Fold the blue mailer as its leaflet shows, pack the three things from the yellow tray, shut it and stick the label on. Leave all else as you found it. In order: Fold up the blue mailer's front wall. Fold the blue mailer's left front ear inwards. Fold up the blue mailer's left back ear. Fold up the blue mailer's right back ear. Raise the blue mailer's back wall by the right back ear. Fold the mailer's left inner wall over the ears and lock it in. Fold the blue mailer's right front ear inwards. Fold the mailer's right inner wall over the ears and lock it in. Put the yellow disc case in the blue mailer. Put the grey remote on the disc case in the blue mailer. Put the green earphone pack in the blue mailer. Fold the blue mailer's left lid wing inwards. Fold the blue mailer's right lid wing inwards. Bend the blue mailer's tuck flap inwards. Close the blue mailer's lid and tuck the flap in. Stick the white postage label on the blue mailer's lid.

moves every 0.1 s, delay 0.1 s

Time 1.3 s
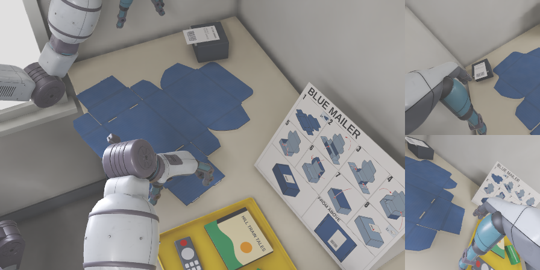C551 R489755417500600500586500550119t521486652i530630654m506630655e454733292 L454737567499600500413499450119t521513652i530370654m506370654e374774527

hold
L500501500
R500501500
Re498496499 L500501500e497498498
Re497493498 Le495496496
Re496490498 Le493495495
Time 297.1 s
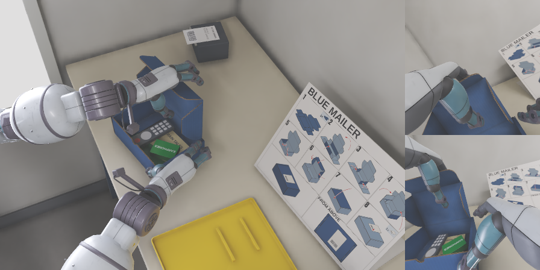C551 R485764447492562578590470533119t522481649i529630653m506636652e405761300 L490734474540586533434552446096t521500653i530384654m506384654e346747458

L496502489488501514500e518481519
L490499488490500513500e514485514
L484497485491500511500e509492504
L480497482492500510500e505498498
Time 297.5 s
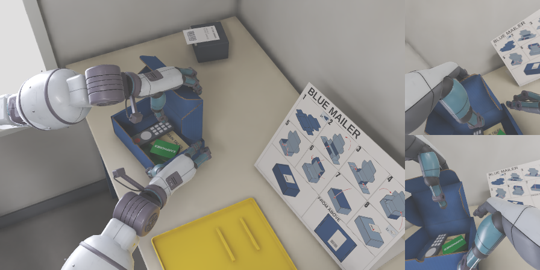C551 R485764447492562578590470533119t522481649i529630653m506636652e405761300 L485735467523596518426529440096t521500653i530383654m506384654e351741463

L477499480493500508500e501502496
L476501480494500508500
L476504480494500508500
L476506480494500508500
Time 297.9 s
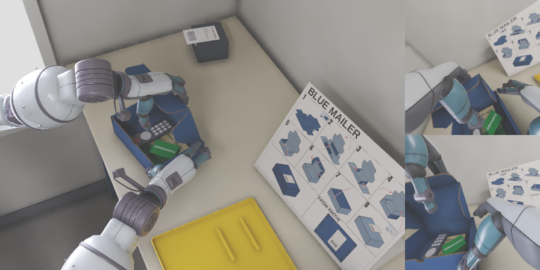C551 R485764447492562578590470533119t522480648i529630653m506636652e405761300 L475735459512599510423516438097t521500653i530383654m506382654e351743461

L477509481494500508500i500502501e495503500
L479511482493500508500m500502500e495495511
Rt499501501 L483512486493500509500e497494511
Rt499502501 L487512490493500509500e501498503
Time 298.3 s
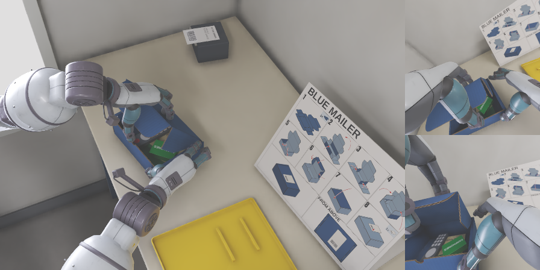C551 R485764447492562578590470533119t521479648i529630653m506636652e405761299 L466739452502600501422502437097t521500653i530383655m506382654e349742463

L492510493495500507500m500503500
L496507496496500505500
Li500503500
Rt500502500 L500501500
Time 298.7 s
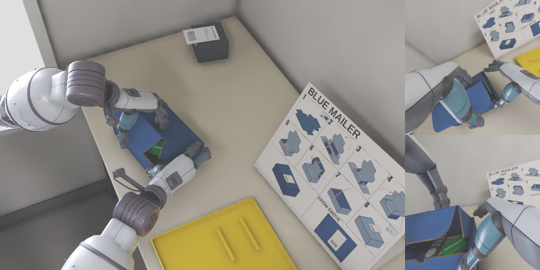C551 R485764447492562578590470533119t521480649i529630653m506636652e405762299 L464742451496600497422495437096t521500653i530384655m506383654e349743463

hold
Li499501500m500503500
hold
Re495502503
Re486506511 Li500501500
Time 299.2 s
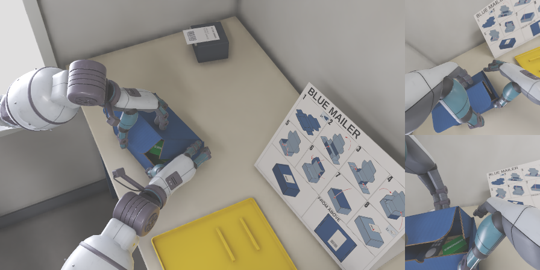C551 R485764447492562578590470533119t521481649i529630653m506636652e405762300 L464742451496600497422495437096t521500653i529385655m506384654e349743462

Re477509518 Lm500502501
R500501500e473510522
Re472509524
R501501499e472508526 Li500499500m500501500
